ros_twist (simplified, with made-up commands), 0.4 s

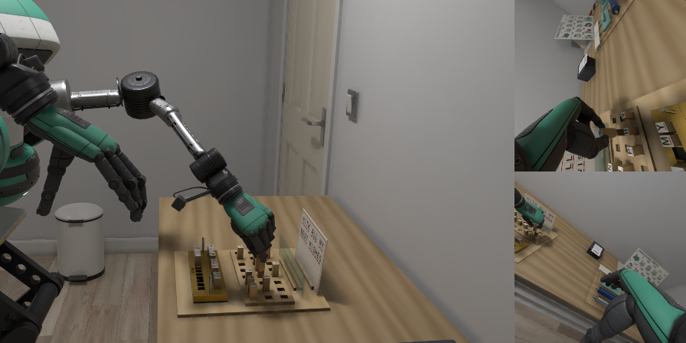R 338 -480 339, 0 0 -100, 100 0 0, 96, tips 15 -12 123, 21 106 124, 4 106 125, -13 107 122, -28 104 102. L 614 -90 100, 38 21 -90, -49 87 -1, 2, tips 15 -34 124, 16 -58 125, 7 -45 63, -10 -41 57, -21 -41 52. Base. Camera 470 -1180 579, 11 96 -26, 99 -11 4

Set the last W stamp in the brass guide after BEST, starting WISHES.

right_twist: {linear: {x: 0.000, y: 0.000, z: 0.000}, angular: {x: 0.00, y: 0.00, z: 0.00}}
right_gripper: {position: 0.096}
right_thumb: {thumb_x: 0.000, thumb_y: 0.000, thumb_z: 0.000}
right_index: {index_x: 0.000, index_y: 0.000, index_z: 0.000}
right_middle: {middle_x: 0.000, middle_y: 0.000, middle_z: 0.000}
right_ring: {ring_x: 0.000, ring_y: 0.000, ring_z: 0.000}
right_little: {little_x: 0.000, little_y: 0.000, little_z: 0.000}
left_twist: {linear: {x: -0.081, y: 0.047, z: 0.001}, angular: {x: 0.00, y: -0.01, z: 0.70}}
left_gripper: {position: 0.000}
left_thumb: {thumb_x: 0.000, thumb_y: 0.000, thumb_z: 0.000}
left_index: {index_x: 0.000, index_y: 0.000, index_z: 0.000}
left_middle: {middle_x: 0.000, middle_y: 0.000, middle_z: 0.000}
left_ring: {ring_x: -0.001, ring_y: -0.003, ring_z: -0.001}
left_little: {little_x: -0.001, little_y: -0.003, little_z: -0.003}
cmd_vel: {linear: {x: 0.000, y: 0.000}, angular: {z: 0.000}}
